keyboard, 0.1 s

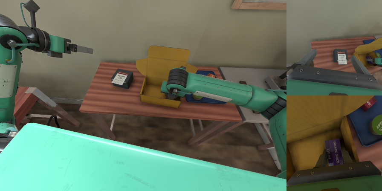R 155 508 366, 12 94 33, 95 -1 -32, 42. L -267 267 435, 44 61 66, 88 -12 -47, 110. Base. Camera 532, 0 81 58, 100 0 0

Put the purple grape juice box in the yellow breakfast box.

R> f1 w1 x5
